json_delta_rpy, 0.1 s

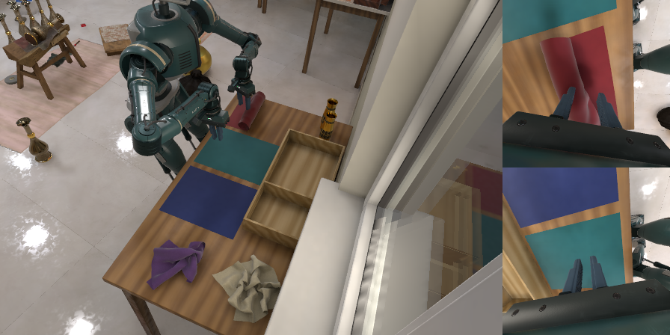R 319 -210 121, 17 -2 -98, -98 8 -17, 16. L 333 88 59, 12 -2 -99, -86 50 -11, 41. Base. Camera 694 -1137 1102, -15 63 -76, 95 31 6

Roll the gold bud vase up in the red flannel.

{"left": {"position": {"x": -2.8, "y": 0.2, "z": 0.3}}}
